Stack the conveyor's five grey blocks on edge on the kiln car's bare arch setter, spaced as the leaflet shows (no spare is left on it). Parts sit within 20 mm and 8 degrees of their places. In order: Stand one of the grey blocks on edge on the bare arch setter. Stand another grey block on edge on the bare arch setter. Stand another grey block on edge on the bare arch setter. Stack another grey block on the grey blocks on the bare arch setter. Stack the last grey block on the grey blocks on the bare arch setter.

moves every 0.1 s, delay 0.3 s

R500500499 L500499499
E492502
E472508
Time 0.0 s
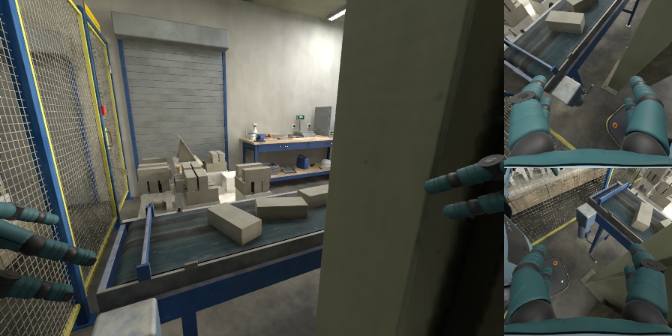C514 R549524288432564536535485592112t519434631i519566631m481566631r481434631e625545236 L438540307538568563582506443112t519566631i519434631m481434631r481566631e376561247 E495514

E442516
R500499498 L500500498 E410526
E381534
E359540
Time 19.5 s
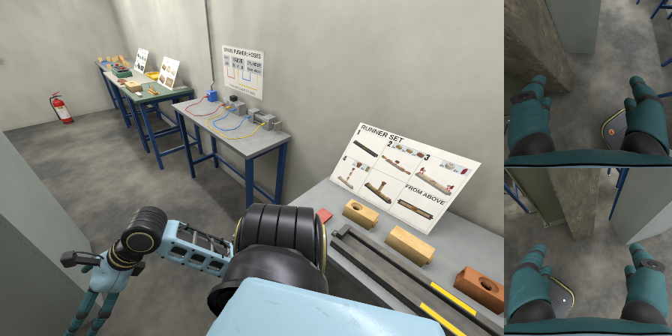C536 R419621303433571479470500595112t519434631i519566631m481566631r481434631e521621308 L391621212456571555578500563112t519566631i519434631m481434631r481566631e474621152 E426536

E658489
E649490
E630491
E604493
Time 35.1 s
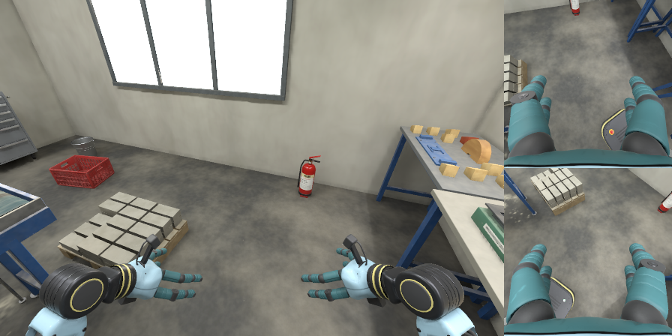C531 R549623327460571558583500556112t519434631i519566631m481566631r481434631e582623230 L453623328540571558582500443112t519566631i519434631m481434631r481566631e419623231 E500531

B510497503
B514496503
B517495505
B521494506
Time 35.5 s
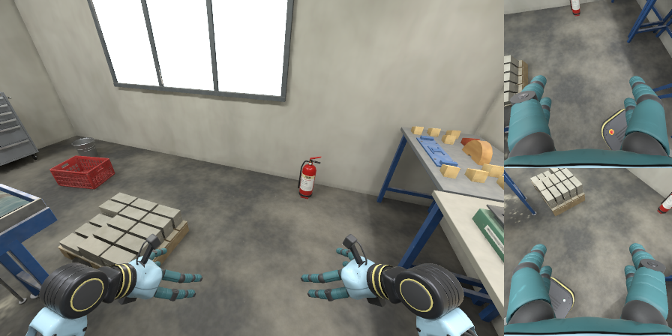C531 R549623328460571558583500556112t519434631i519566631m481566631r481434631e582623232 L453623328540571558582500443112t519566631i519434631m481434631r481566631e419623233 E500531

B524493507
B527492508
B531491509
B534491510
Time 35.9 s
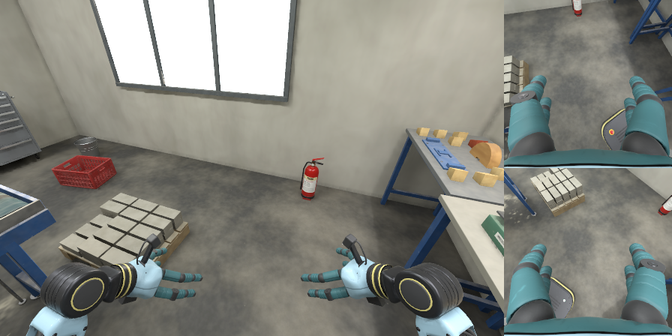C531 R549623328460571558583500556112t519434631i519566631m481566631r481434631e582623232 L453623328540571558582500443112t519566631i519434631m481434631r481566631e419623232 E500531

B537490511
B540489511
B543488512
B546487513
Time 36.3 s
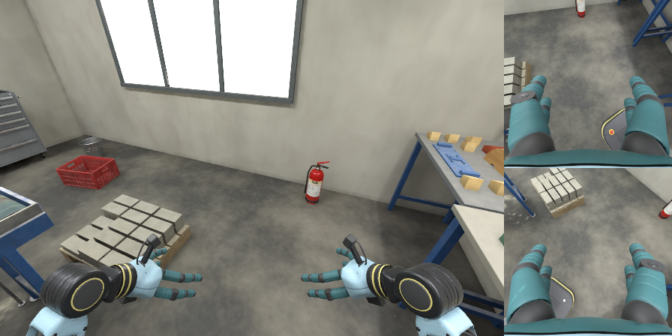C531 R549623328460571558583500556112t519434631i519566631m481566631r481434631e582623232 L453623328540571558582500443112t519566631i519434631m481434631r481566631e419623233 E500531

B548486514
B551486515
B553486515
B555485516
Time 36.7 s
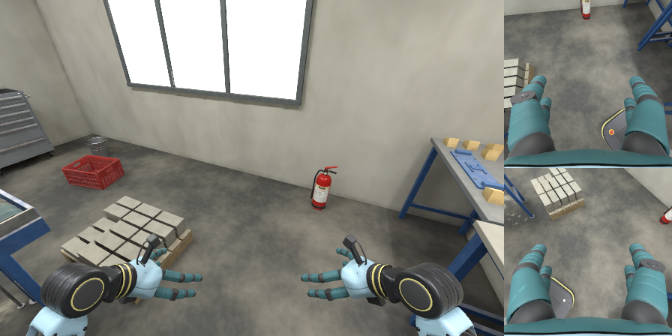C531 R549623328460571558583500556112t519434631i519566631m481566631r481434631e582623232 L453623328540571558582500443112t519566631i519434631m481434631r481566631e419623233 E500531

B557484516
B559484517
B561484518
B563483518
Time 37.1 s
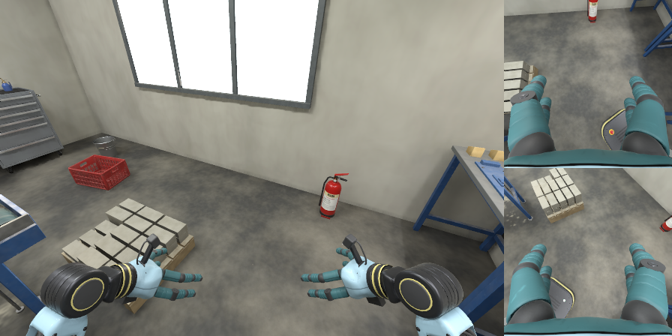C531 R549623328460571558583500556112t519434631i519566631m481566631r481434631e582623231 L453623328540571558582500443112t519566631i519434631m481434631r481566631e419623232 E500531

B564482518
B565482519
B565483519
B566482519
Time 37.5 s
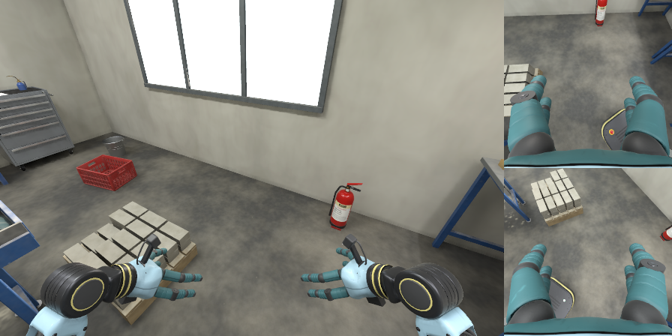C531 R549623328460571558583500556112t519434631i519566631m481566631r481434631e582623232 L453623328540571558582500443112t519566631i519434631m481434631r481566631e419623232 E500531

B567482519
B568482520
B568482520
B568481519
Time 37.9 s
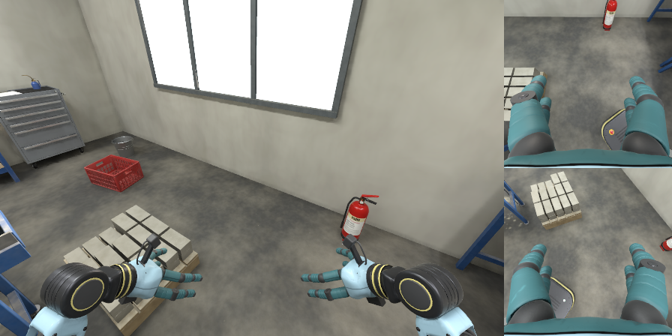C531 R549623328460571558583500556112t519434631i519566631m481566631r481434631e582623231 L453623328540571558582500443112t519566631i519434631m481434631r481566631e419623232 E500531

B567481519
B567482519
B566482519
B566482519
